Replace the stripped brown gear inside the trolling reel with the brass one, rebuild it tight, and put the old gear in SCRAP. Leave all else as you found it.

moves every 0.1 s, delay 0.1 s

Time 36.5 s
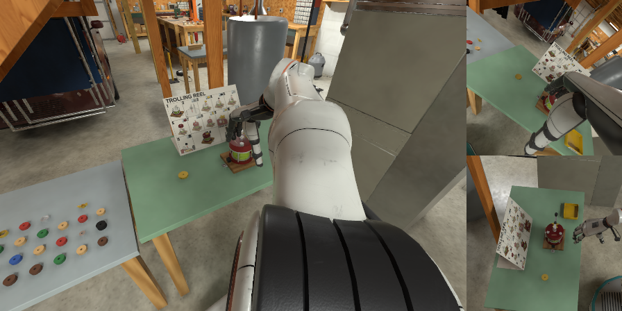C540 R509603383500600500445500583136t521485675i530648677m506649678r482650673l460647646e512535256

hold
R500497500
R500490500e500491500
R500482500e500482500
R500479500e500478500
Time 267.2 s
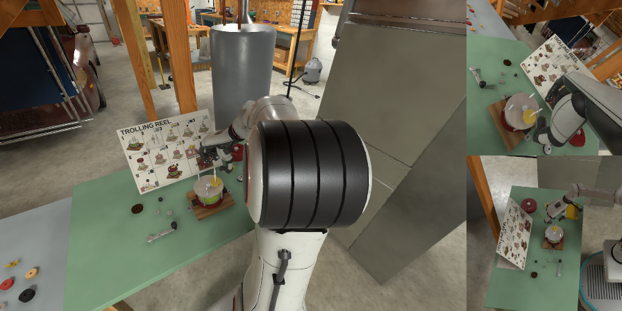C540 R483635394498600502417497555026t523533655i523600657m509562605r486557594l469555584e515535282

R524529524500499500500
R526538526
R526537527500499500500
R527538527
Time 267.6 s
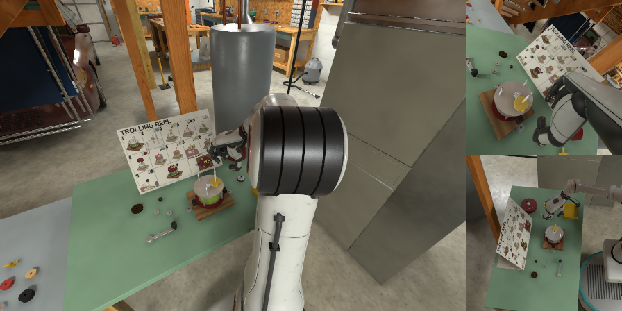C540 R493644404498600501416497554026t523533655i523600657m509562605r486557594l469555584e517537296

R526537526501499499500
R525536525
R523533523
R518525517502500500500
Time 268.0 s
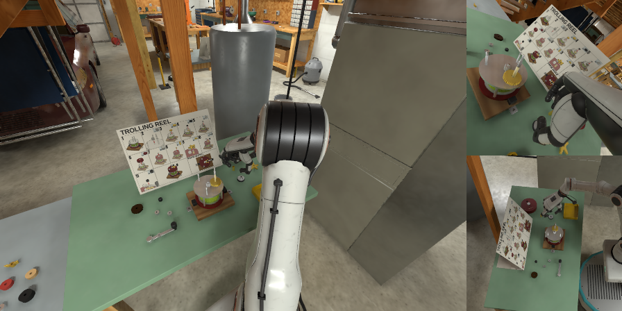C540 R504661416498600500415498553026t523533655i523600657m509562605r486557594l469555584e522545314

R512517511
R506507505
R501501501501500499500
hold
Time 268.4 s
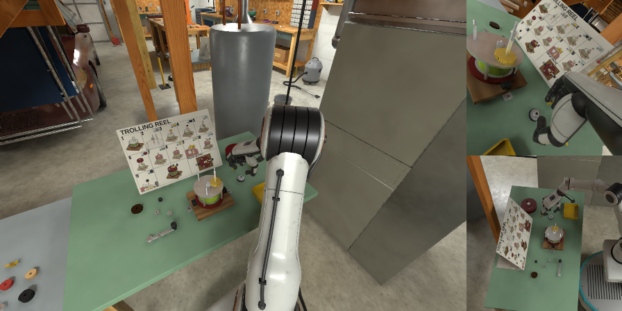C540 R510669421497600501415497553026t523533655i523600657m509562605r486557594l469555584e525550322

hold
hold
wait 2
R499500499
hold
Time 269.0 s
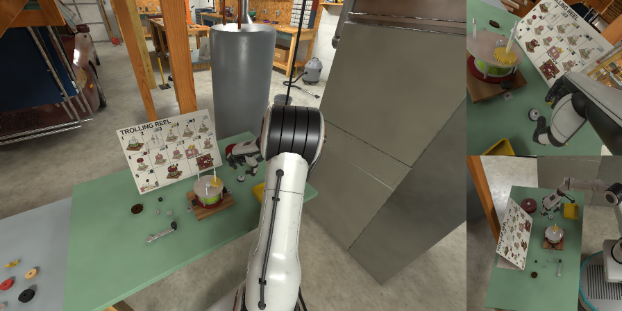C540 R510669422498600501415498553026t523533655i523600657m509562605r486557594l469555584e525550321

hold
hold
R500507498
R500515498
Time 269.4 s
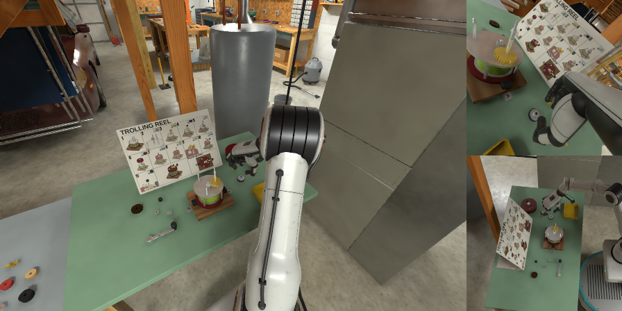C540 R510669422498600501415498553026t523533655i523600657m509562605r486557594l469555584e525550322

R500521498
R500522499
R500518499
R500510499t500504500i500497500
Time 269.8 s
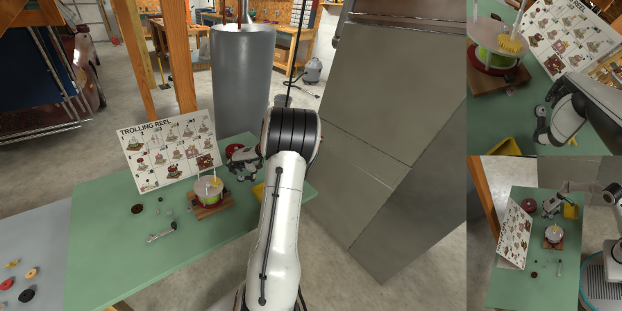C540 R510679421498600501415498552026t523533655i523600657m509562605r486557594l469555584e526553325

R500503499t501506500i501495500
R500500499i501495500
Ri501495500
R500499499t500502500i500495500
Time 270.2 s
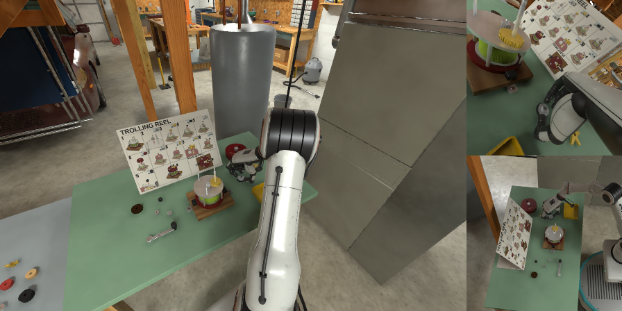C540 R510681421498600501415498552018t524539655i524595657m509562605r486557594l469555584e526554327

Ri500495500
Rt500502500i500495500
Rt500499500i500499500
Rt500502499i501497498m500500499r500500499l501500499
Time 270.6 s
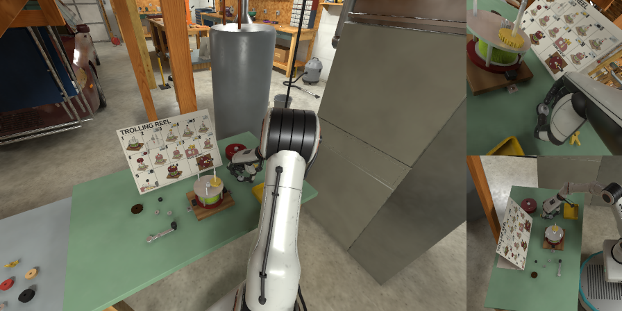C540 R510681421498600501415498552014t524540655i524590657m509562605r486557594l469555584e526554326

Rt500506497i501493496m500500496r500500496l501501497
Rt501509497i502491496m500500495l501501496
Rm500500495r500500496l501501496
Rt501511496i501490496m500500495r500500496l501501496
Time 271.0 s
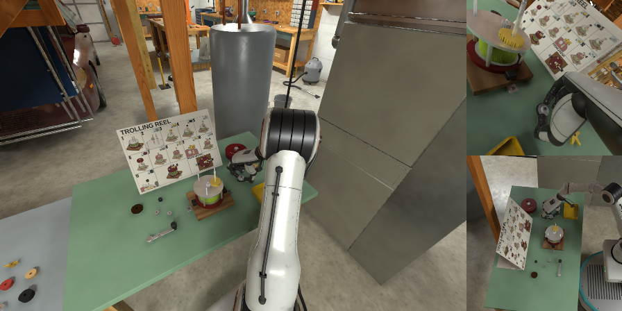C540 R510681421498600501415498552015t524540655i525590656m509562600r486557590l470556581e526554327

Ri501490496m500500496r500501496
Rm500500496r500501496l500501497
R500498499m500500496r500501496l500501497
Rm500500496r500501496l500501497
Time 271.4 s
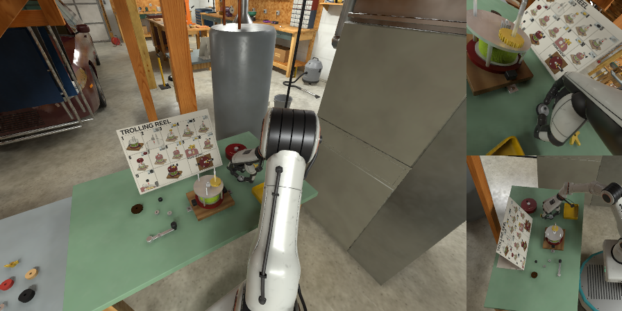C540 R510681421498600501415498552015t524540655i525590657m509562595r486557585l470558576e526554326

R500497499m500501496r499501496l500501497
R500497499
R499495499m500502498r499502498l500501498
R497490496
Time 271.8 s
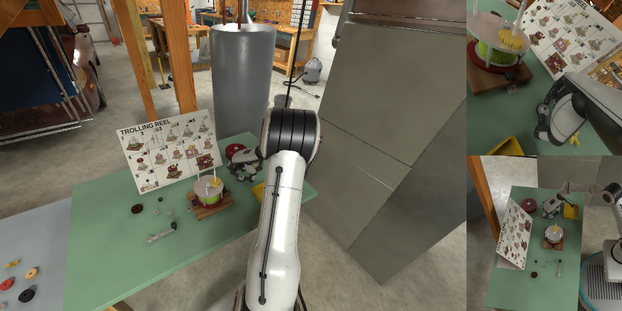C540 R510680421498600501415498553015t524540655i525590657m509563590r486558581l469559573e526553326

R493482492
R489472487r500502499
R485462483
R482457481
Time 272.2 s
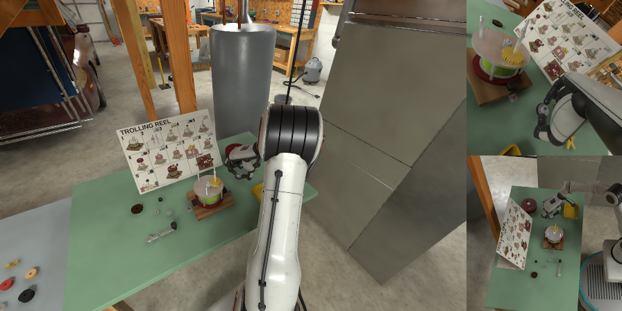C540 R506671417498600502415498553016t524540655i525590657m509564589r486561579l469560572e524549321

R481455480499501500500
R481455480
R481454480
R481454480499500501500
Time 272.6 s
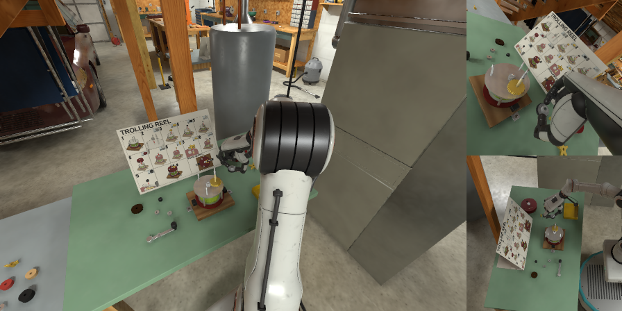C540 R498651409499600502416498554016t524540655i525590657m509564589r486561579l469560572e519540305

R481454480499501501500
R481455480
R480459479
R477477476499500500500
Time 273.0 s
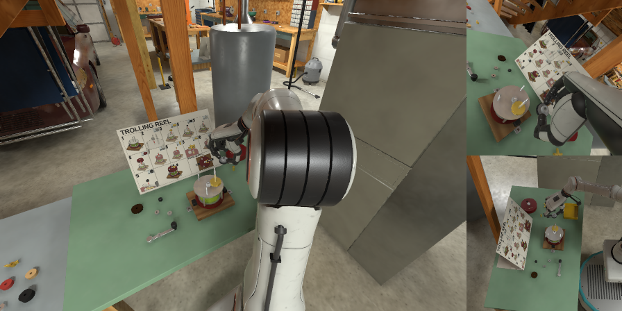C540 R489631401498600502416497555016t524540655i525590657m509564589r486561579l469560572e516536289

R477497476
R485511485
R495515494
R500511499
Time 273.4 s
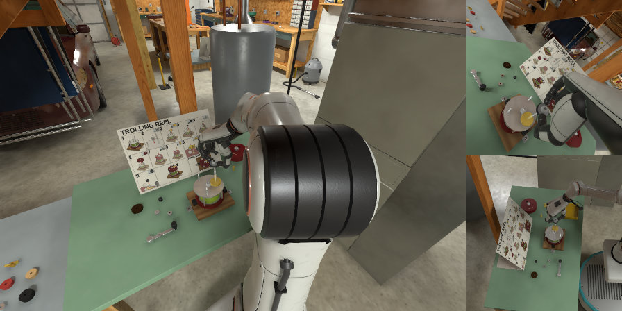C540 R482631393499600502416498555016t524540655i525590657m509564589r486561579l469560572e515534280

R501504500
hold
hold
R500502500500501500500
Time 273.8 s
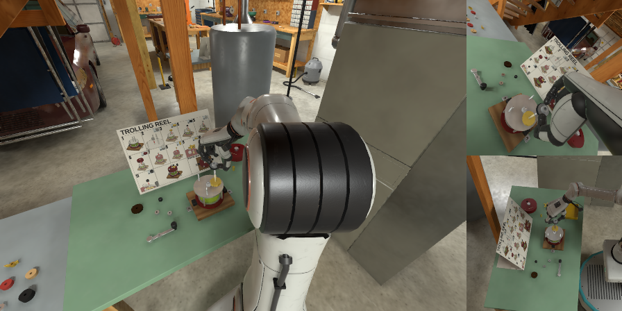C540 R482633393498600502416497555016t524540655i525590657m509564589r486561579l469560572e515534281

R500505500
R500507500
R500507500
R500508499
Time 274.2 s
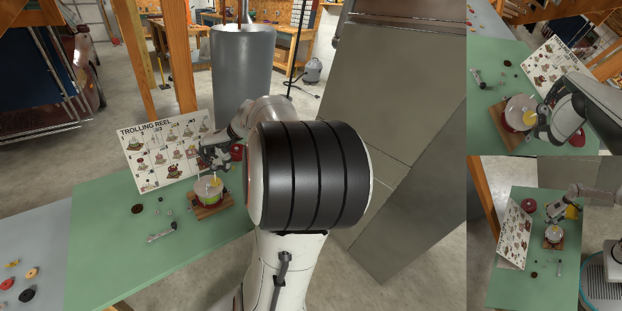C540 R482635393498600501417498555016t524540655i525590657m509564589r486561579l469560572e515534281

R500508499
R500507499
R500506499
hold
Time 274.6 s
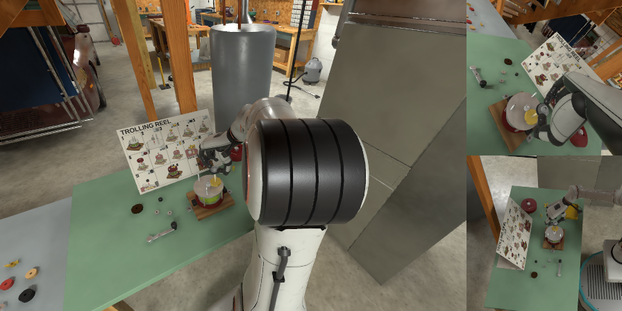C540 R482639393498600501417498555016t524540655i525590657m509564589r486561579l469560572e515535283

R500501500
hold
hold
R501507499
